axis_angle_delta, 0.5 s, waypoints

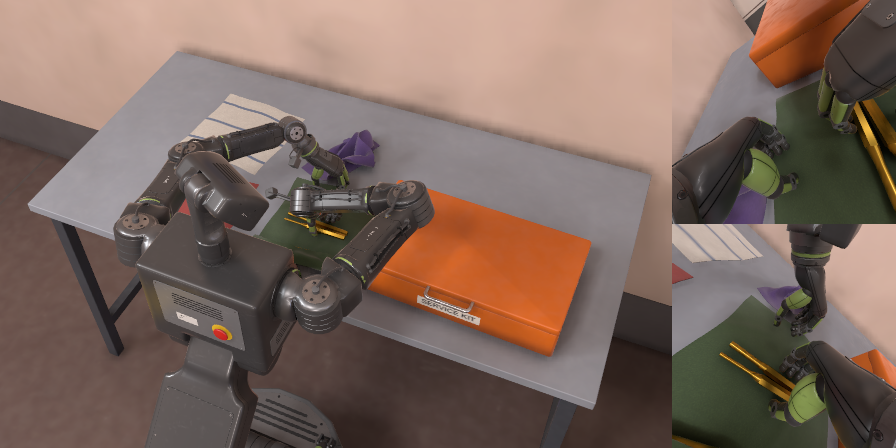R 459 -13 23, 0 0 -100, 100 1 0, 44, tips 15 17 124, 21 77 125, 4 76 125, -12 77 122, -27 79 109. L 591 20 17, -7 3 -100, -34 94 5, 36, tips 15 -21 125, 21 -72 125, 4 -72 125, -12 -72 121, -28 -75 109. Base. Camera -780 -661 1562, 61 29 -74, 41 -91 -2

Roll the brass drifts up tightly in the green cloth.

right position: 0.2 0.0 -0.9; rotation: 0.98 0.20 0.07 0.1; gripper: 4.5; thumb: 0.0 0.0 0.0; middle: 0.0 0.0 0.0; ring: 0.0 0.0 0.0
left position: 0.0 0.1 -0.4; rotation: 0.82 0.55 0.16 0.5; gripper: 3.8; thumb: 0.0 0.0 0.0; index: 0.0 0.1 0.0; middle: -0.1 -0.5 0.2; ring: 0.0 0.0 0.0; little: 0.0 0.0 0.0
base: 0.0 0.0 0.0
